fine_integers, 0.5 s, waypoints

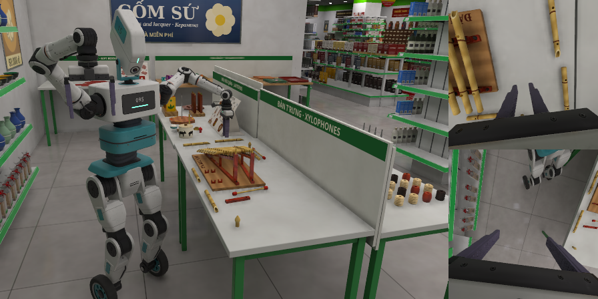R 420 -429 447, 0 0 -100, 50 87 0, 128. L 198 637 97, 1 -1 -100, -82 57 -1, 31. Base. Camera 1565 -1138 739, -58 75 -31, 79 62 2
41976,-42908,44726,-8103,-30352,-78,12800,19824,63713,9699,-14592,27797,-128,3081,0,0,0

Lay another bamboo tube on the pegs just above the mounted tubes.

41979,-42905,44728,-8104,-30354,-63,12800,11352,79088,5043,-14951,27618,-49,3081,-3,-1,0
